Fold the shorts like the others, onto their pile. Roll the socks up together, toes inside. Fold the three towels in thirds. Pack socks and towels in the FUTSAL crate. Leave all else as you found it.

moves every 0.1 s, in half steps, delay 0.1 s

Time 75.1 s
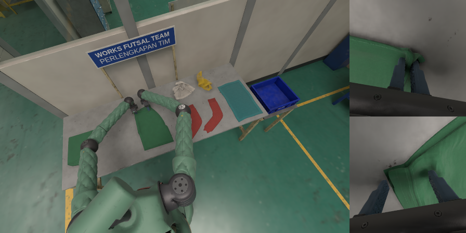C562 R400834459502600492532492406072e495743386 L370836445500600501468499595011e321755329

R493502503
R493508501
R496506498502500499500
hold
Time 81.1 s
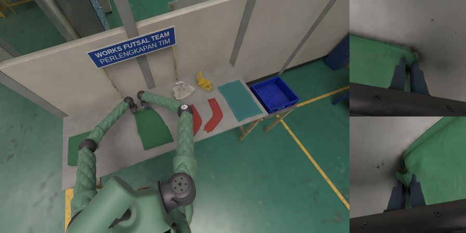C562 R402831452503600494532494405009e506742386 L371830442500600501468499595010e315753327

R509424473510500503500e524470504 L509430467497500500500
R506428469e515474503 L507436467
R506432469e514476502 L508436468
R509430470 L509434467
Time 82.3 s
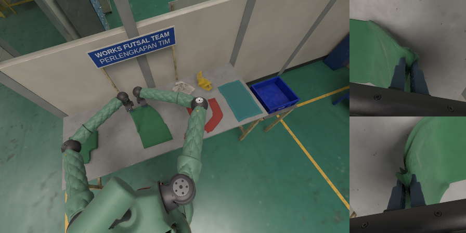C562 R408787433501600500532500405009e527721386 L377787423500600500468500595010e299736322

R508424471500504503500 L509428470499504498500
R506428469498504501500e501472502 L506430469499504498500
R506428469498504501500 L505428471500504500500
R506424469500504503500 L505426471500504500500
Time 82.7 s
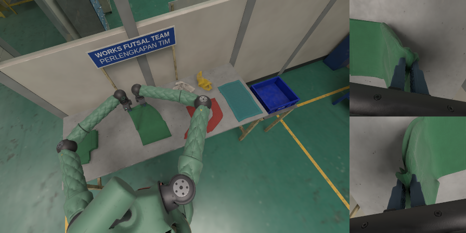C562 R410773427499600500529500404009e531714385 L379773417501600500471500596010e296730321

R508426471500504503500 L506428472500504500500e497468502
R506426472500506503500 L506428475500504500500
R506428472500506503500 L503428478499504498500
R505428471500508503500 L502430483499508498500
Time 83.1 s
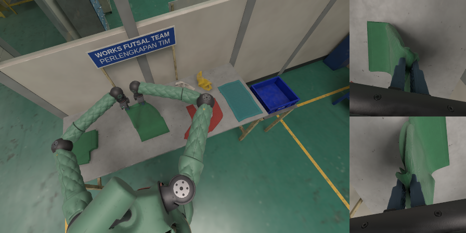C562 R412758422497600499526500403009e535709384 L381758412501600501474500596010e294723321

R506432472500512503500 L500434490500512500500
R504440473500518503500e500478500 L499442496500518500500e509488508
R503446478500524503500 L498446501500524500500e510456510
R500448477500528503500e494484502 L497452505500528500500e506436511
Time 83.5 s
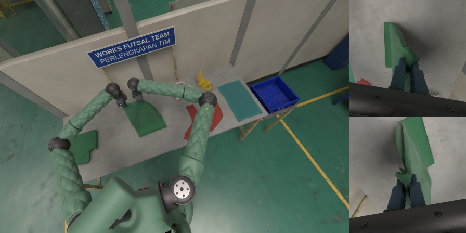C562 R413745417494600500515501401009e537703383 L381745411502600500484500599010e294716322

R498448476500528503500e496490501 L496448508502528499500e510446512
R498456476500528503500 L497456510499528498500e518478513
R495448478500528503500 L498450514500528500500e525480518
R495454478500528503500 L498454514500528500500e525478518
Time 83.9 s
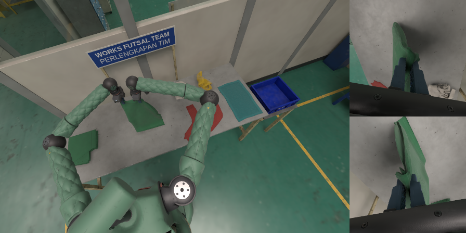C562 R413735412492600501495501400009e538699382 L381735414503600499505501600010e296706323

R494458479501528502500 L500460516500528500500e520466512
R492460481501528502500 L500462516502528499500e519456511
R492466481501528504500 L497466515502528499500e520466512
R492468483501528504500 L497468515500528500500
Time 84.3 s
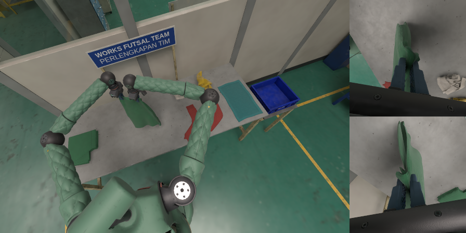C562 R412727409491600503475501403009e538695382 L381727418503600499525500597010e298697324

R492474486500530503500 L500476516500530500500
R490482490500528503500 L501484514500528500500
R488484494501528502500 L498484514500528500500
R488484494501528502500 L500486513501528502500
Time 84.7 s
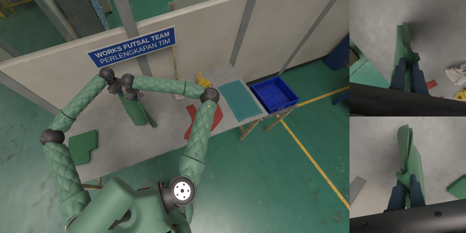C562 R410723407490599505455500411009e537692382 L381723421503600498545501589010e301695327

R488486492501530502500 L500486513503528500500
R488486492501528502500 L503486510502528499500
R487486493503528500500 L504486512500528500500
R485486494503528500500 L506490513500528500500
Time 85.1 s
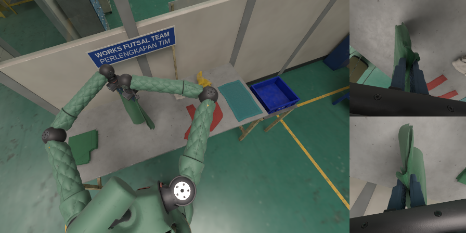C562 R408721406490599508438500422009e535690382 L382721425503600497562500578009e305694329

R484488492501528502500 L506490513500528500500
R482490494501530502500 L506490513500530500500e532498518
R482490494501530502500 L508490514500530500500e535496518
R481490492501528502500e472496507 L508490514500528500500e536500520
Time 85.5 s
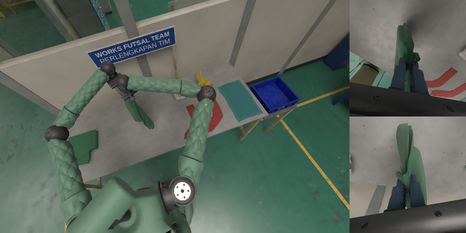C562 R405720406492599511423501437009e531689383 L383719429502600496577501563009e309693331

R481488492503528500500 L508490514502528499500e533502519
R481490492503528500500 L508492514502528499500e533498519
R479492493501528502500 L508494514500528500500e538488518
R479494493501528502500 L510494515500528500500e539476517
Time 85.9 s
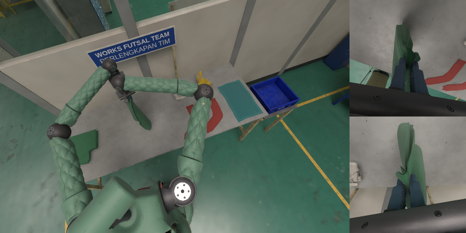C562 R401718405494599514411501454009e527686384 L386719432502600496589500546009e313690333

R481494495501528502500 L510494512500528500495e537486517
R483494495503524500500 L507494509500522500500e534496517
R486494496503516500500 L505496506502516499500
R491496495501508502500 L500496503
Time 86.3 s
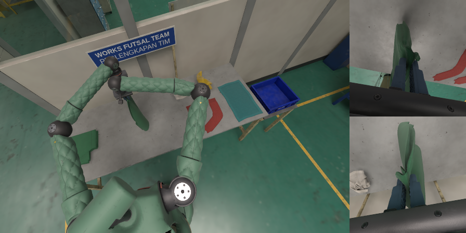C562 R397718405496599516404501471009e523685385 L388718435501600495595500530009e317687334

hold
hold
hold
hold
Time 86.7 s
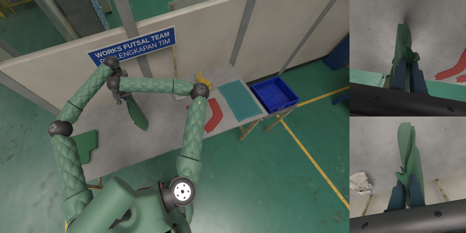C562 R397718405496599516404500473009e523685385 L388718436502600495596500528009e317687334

hold
hold
hold
hold
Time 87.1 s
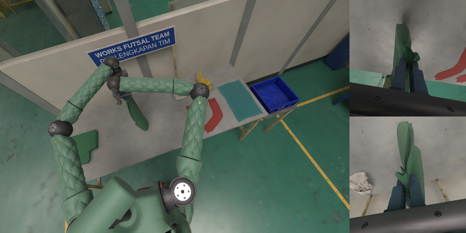C562 R397718405496599516404500473009e523685385 L388718436502600495596500528009e317687334

hold
hold
hold
hold
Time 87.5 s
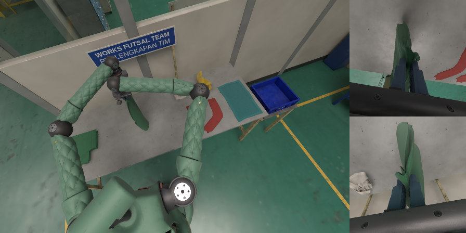C562 R397718405496599516404500473009e523685385 L388718436502600495596500528009e317687334

hold
hold
hold
hold
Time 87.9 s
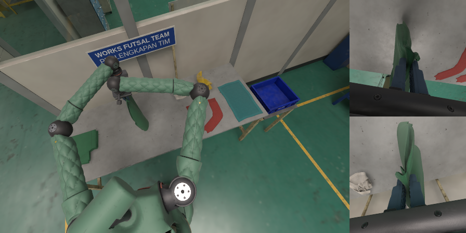C562 R397718405496599516404500473009e523685385 L388718436502600495596500528009e317687334

hold
hold
hold
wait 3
R490502490 L491506495
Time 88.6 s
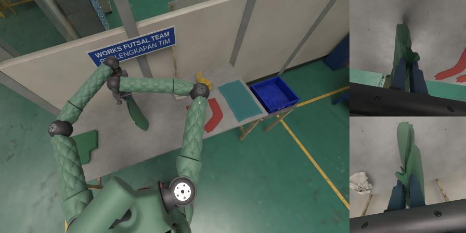C562 R397718405496599516404500473009e523685385 L388718436502600495596500528009e317687334

R480512488 L481516489
R466524483 L468528485500502500500
R457530481503500500500 L455534482
R450532479 L448534480
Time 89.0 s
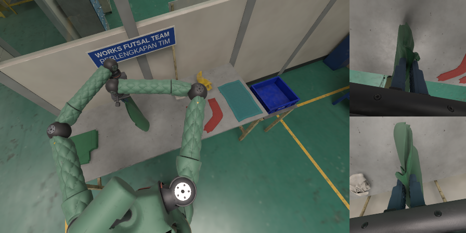C562 R391723403496599516404500473009e517687386 L382724434501600495596500527009e311691332

R446528477 L445530480501500502500e472524487
R444522475e443514509 L447524478e472516487
R446518474e441510509 L446520477
R444514475e438514509 L443518477
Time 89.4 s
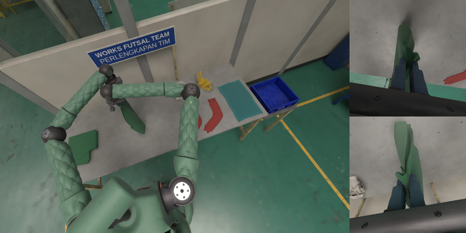C562 R380729399496598517404500473009e507688388 L371730430501600495596501527009e302693327

R442516475e437514507 L441518478
R442516475 L443518479
R443518477 L443520479
R446520477 L445520480
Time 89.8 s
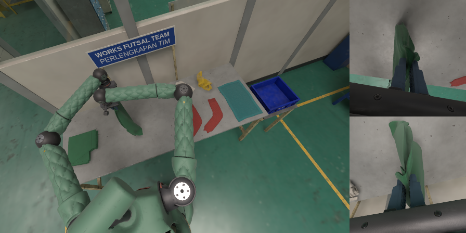C562 R368734395496598517404500473009e496689389 L359734426501600495596500527009e293697321

R446522477 L445522480
R446520477 L447522478
R448522477 L447524478e475518479
R448524477e440520499 L447526478
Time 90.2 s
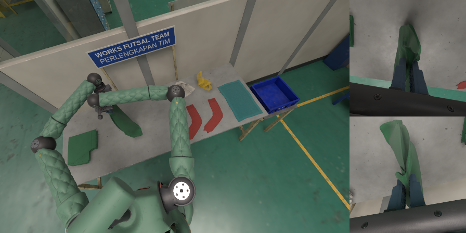C562 R356739391496598517404501473009e484692389 L347739422501600495596500527009e285700314

R450524479e442520498 L449526482
R450524479e441520496 L449528482
R451530477e442526495 L452532482
R453528479e444524494 L452530482
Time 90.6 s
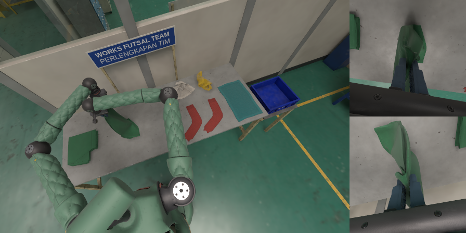C562 R345745387496598517404501473009e473695388 L336746418501600495596500527009e279702308

R455530479e444530494 L454532481
R455532479e445532492 L455534482
R457532481e447530491 L456534484
R465528485e454524491 L465530485
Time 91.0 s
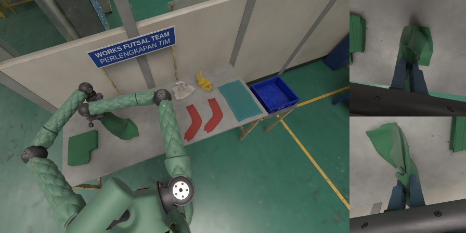C562 R335753384496598517404501473009e463699387 L326753415501600495596500527009e273706302

R474518487 L476520489
R491508492 L489510493
hold
hold
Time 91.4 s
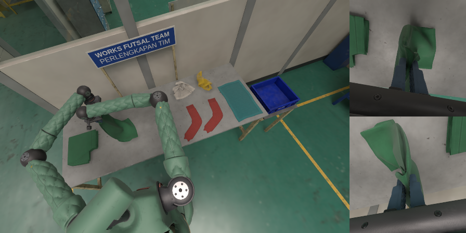C562 R331756382496598517404500473009e460700386 L322756413501600495596500527009e271708299

hold
hold
L500498500
hold
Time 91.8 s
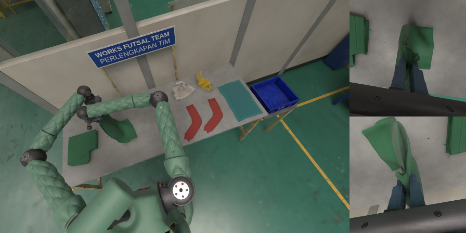C562 R331756382496598517404500473009e460700386 L322756413501600495596500527009e271708299

hold
hold
hold
L504496499
hold
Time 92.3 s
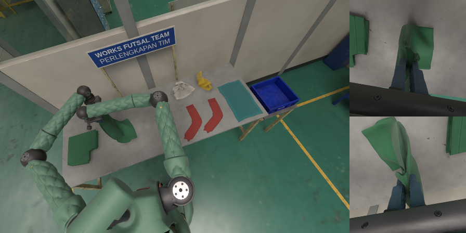C562 R331756382496598517404500473009e460700386 L322756413501600495596500527009e271708299

hold
R493502498 L493504501
R484510500500498500500 L483512501500498500500e506506508
R473522501500496500500 L470522504500496500500
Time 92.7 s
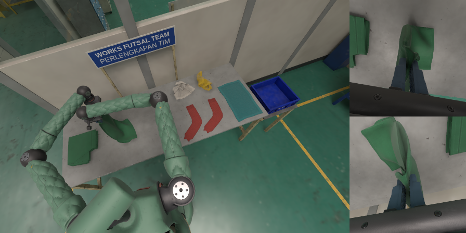C562 R329757383496598517404501472009e458700386 L320758413501600495596500527009e271708299

R465526505500496503500 L459526507502496499500
R459532507500496503500 L455532508500496500500
R459528510501496502500 L455528511501494502500
R462528510500496500500 L458528511501494502500
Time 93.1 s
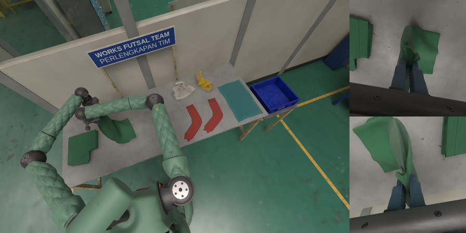C562 R321764385495598516405500469009e450705384 L311764415502600494595500531009e270711298

R462528510500494500500e451526483 L456528512503496500500
R462526513501494502500e448520483 L457526514503496500500
R461524516501496502500 L456524515501494502500
R463526517501496502500 L457524517
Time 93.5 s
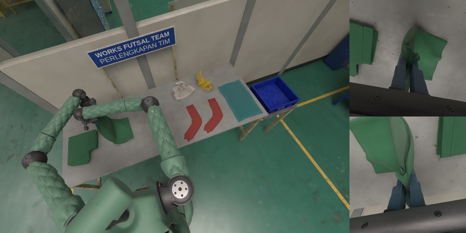C562 R312771388494599516406500466009e442707381 L301771418502600495594500534009e270714297

R461524518501494502500 L457522519501496502500
R463524522500494500500 L458524521501494502500
R465522520500494500500 L458522521
R471516518 L467516519503496500500
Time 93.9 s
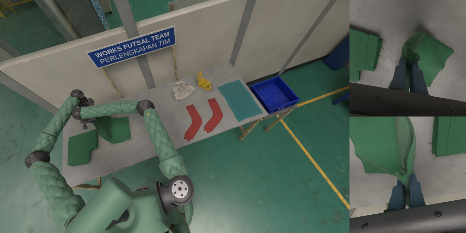C562 R303777393494599516407500462009e434712378 L291777423502600494593500537009e271716299

R479510512501498502500 L479508512
L491502505501498502500
hold
hold
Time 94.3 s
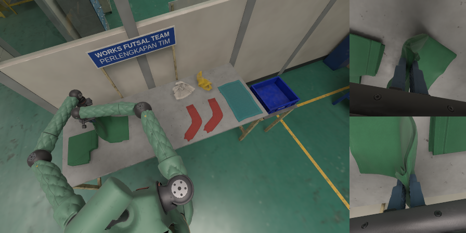C562 R300779395494599516408500462009e431713376 L288779425502600495592500539009e272717300

R503496498
L503496500
hold
hold
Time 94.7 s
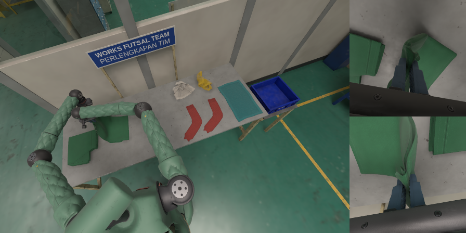C562 R300779395493599516408500462009e431713376 L288779425502600495592500539009e272717300

hold
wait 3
R497492490 L499492493500502500500
R491488482500502500500 L494488487500504500500
R483484473501504502500 L488484476500506500500e500498500
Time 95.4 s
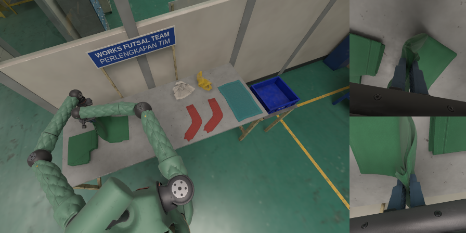C562 R299778394493599516408500462009e430713375 L287778424502600495592500538009e271717299

R478480466501506502500 L485480468501506502500
R477478462500508500500 L484478467501506502500
R477478462498508501500e452500475 L484478467500508500500
R476478463498506501500 L484478467500508500500
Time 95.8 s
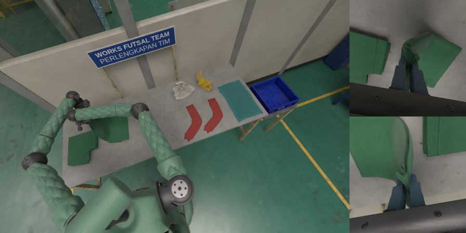C562 R294775387494598516406500466009e424711373 L284775418501600495594500534009e267715293

R478478466501506502500 L483478470502508499500
R482480471501506502500 L490480475
R488484479 L492486481500504500500
R496490488500502500500 L500490490
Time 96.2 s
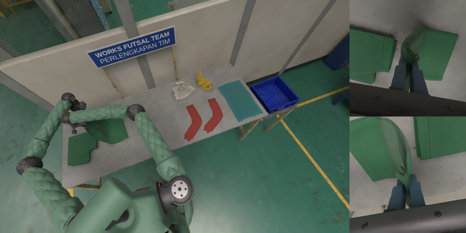C562 R290772382494598517405500470009e420709370 L280772412502600495595500530009e263714288

R501494494
L504496499
hold
hold
